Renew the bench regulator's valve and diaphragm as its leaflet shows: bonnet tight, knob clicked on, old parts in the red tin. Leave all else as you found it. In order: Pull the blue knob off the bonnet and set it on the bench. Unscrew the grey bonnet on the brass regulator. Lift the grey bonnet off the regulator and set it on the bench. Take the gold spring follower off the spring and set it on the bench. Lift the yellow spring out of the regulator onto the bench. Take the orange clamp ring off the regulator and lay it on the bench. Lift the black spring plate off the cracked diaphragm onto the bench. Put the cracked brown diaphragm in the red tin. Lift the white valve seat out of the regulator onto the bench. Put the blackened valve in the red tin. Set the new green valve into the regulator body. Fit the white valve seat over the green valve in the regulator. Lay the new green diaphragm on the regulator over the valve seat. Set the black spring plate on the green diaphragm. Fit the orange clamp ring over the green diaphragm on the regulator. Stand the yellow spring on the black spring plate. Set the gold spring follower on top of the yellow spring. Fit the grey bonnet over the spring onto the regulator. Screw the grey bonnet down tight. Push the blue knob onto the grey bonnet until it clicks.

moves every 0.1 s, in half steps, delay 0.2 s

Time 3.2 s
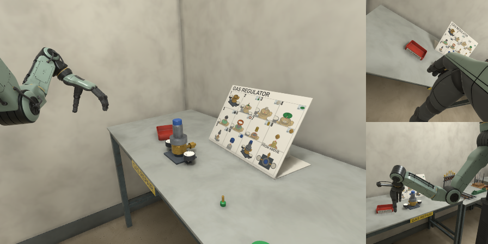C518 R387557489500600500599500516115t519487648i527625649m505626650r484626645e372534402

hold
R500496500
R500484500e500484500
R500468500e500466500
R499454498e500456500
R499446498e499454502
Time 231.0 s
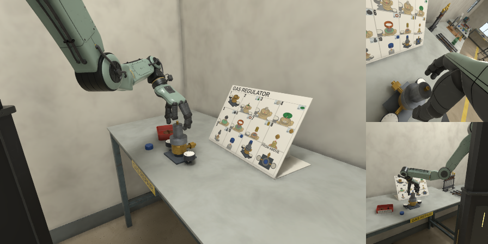C518 R488571460500600500575500433090t519502649i531610650m508611650r487548579e441512395

R467464522499444498500
R451482531499440498500
R446496535500436500500
R444506537500432500500
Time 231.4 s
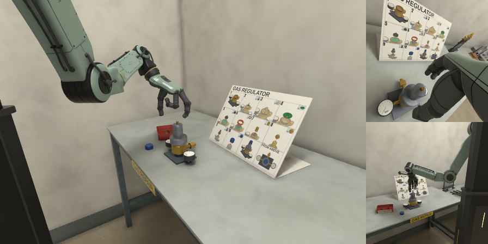C518 R483561463500600500596500472090t519502649i531610650m508611650r487548579e436518385

R444510537502432501500
R446514535502432501500
R446520535502432501500
R444528537502432501500
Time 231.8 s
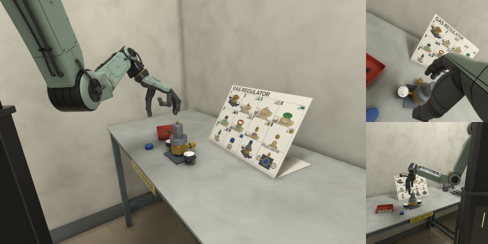C518 R471562471500600499597500523090t519502649i531610650m508611650r487548579e432521377

R444536537502432501500
R446554537502434501500
R447570534502438501500
R459584524501452502500
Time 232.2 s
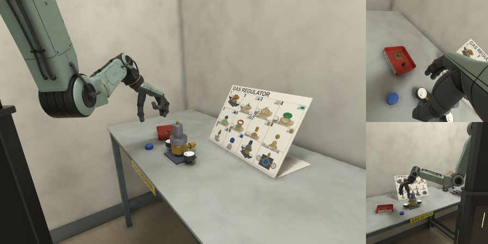C518 R459569479500600499573500568090t519502649i531610650m508611650r487548579e430523371

R473590516502468501500
R488572508502484501500
R496546501502494501500
R500522500
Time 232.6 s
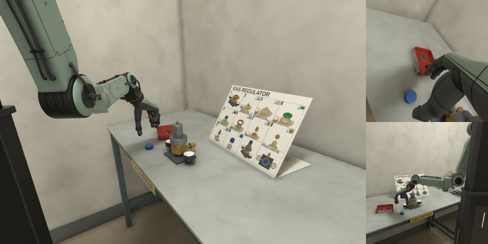C518 R451587484500600499548500588090t519502649i531610650m508611650r487548579e430523371

hold
hold
hold
R500536500t500502500i500499500m500499500
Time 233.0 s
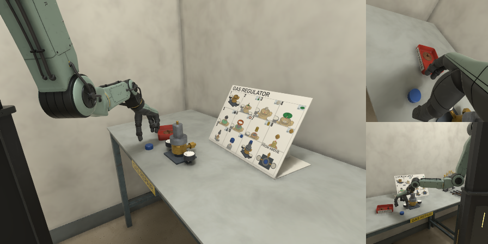C518 R451591484500600500547500588090t519502649i531610650m508611650r487548579e430523371

R501568502t500506500i500495500m500495500
R501572502t500509500i500492500m500492500
R501556502t500510500i500490500m501490500
R499532498t500511500i500490500m501489500
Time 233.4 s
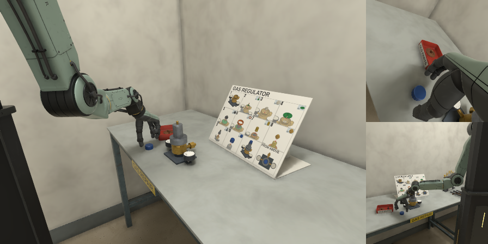C518 R451599484500600500547500588086t520504649i531609650m508609650r487548579e431523372

R499510498t500501500i500499500m500499500
Rt501515499i499493500m500493499r500500499
Rt500499500i500498500m500498500r500500501
Rt500501500i500495500m500495500r500500501
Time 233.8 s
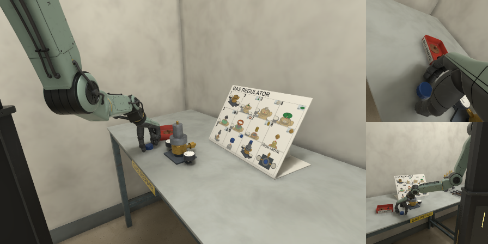C518 R451607485500600500547500588065t520515649i531599650m508599650r487548579e431522375

Rt500503500i500497500r500500499
Rt500501500i500499500m500499500r500501500
Rt500503500i500496500m500497500r500501500
Rt499504500i500494500m500493500r500500501
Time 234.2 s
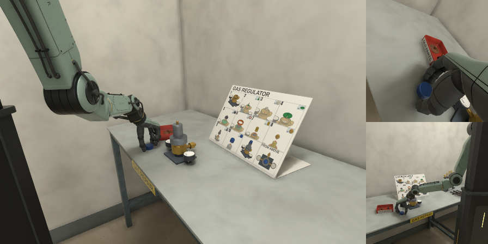C518 R451607485500600500547500588054t520521649i530593650m508593650r487548579e431522375

Rt499508500i500490500m500490500
Rt500511500i500490500m500489500
Rt500510500i500494500m500495500
Rt500499500m500495500
